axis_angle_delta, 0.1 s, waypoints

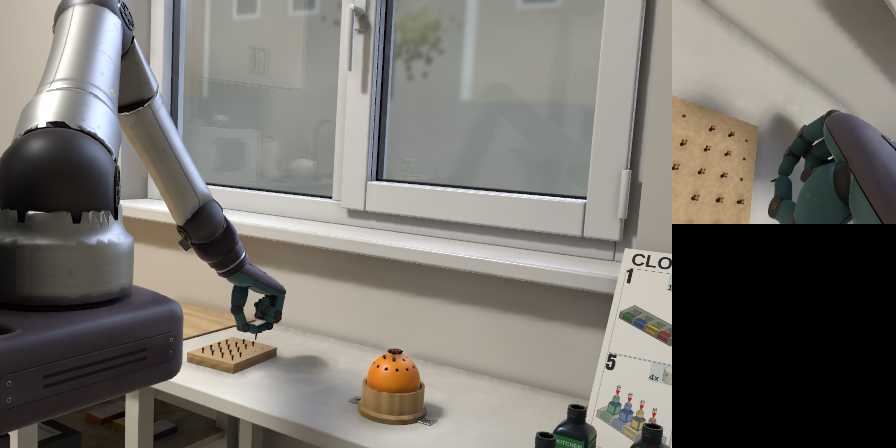R 587 183 57, -3 -12 -99, 95 -30 1, 0, tips 18 38 106, 19 53 108, 7 44 65, -10 42 57, -22 41 52. Base. Camera -366 -612 410, 82 56 -12, 56 -82 5

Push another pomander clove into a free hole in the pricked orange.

position: -0.8 -8.1 3.1; rotation: 0.89 -0.24 0.38 3.7; thumb: 0.0 0.3 -0.2; index: 0.1 -0.4 -0.2; middle: 0.0 0.0 0.0; ring: 0.0 0.0 0.0; little: 0.0 0.0 0.1
base: 0.0 -0.1 0.0
